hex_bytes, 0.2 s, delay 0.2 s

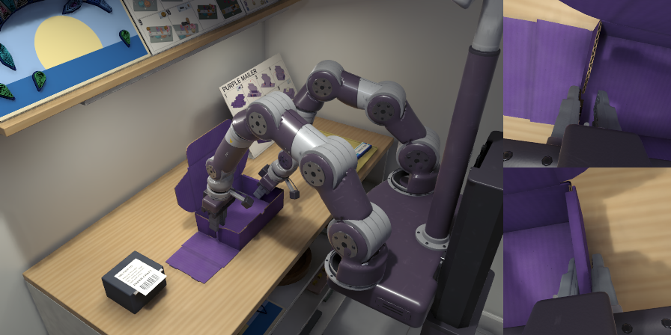R 3 934 1223, -43 84 34, 57 -4 82, 14. L -126 893 1023, -12 99 11, 57 -2 82, 20. Base. Camera 962, -2 56 83, 100 3 0

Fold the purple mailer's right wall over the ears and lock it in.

80281D8048E7802896F3085F6E76456E688E7A4D33800800800
